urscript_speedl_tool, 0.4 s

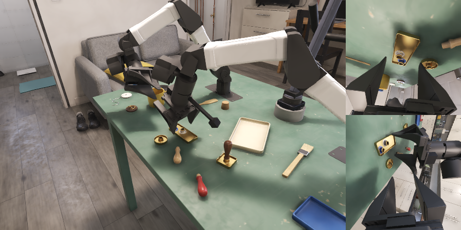R -75 327 717, 32 39 -86, 37 -89 -27, 45. L 11 410 619, -23 90 38, -77 7 -63, 75. Camera 450, -3 51 86, 100 5 0

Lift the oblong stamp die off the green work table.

speedl(in_tool([0.000, 0.000, 0.000, 0.00, 0.00, 0.00]), a=5) # right
rq_move(102) # right
speedl(in_tool([-0.001, -0.001, 0.005, 0.01, -0.01, 0.00]), a=5) # left
rq_move(0) # left
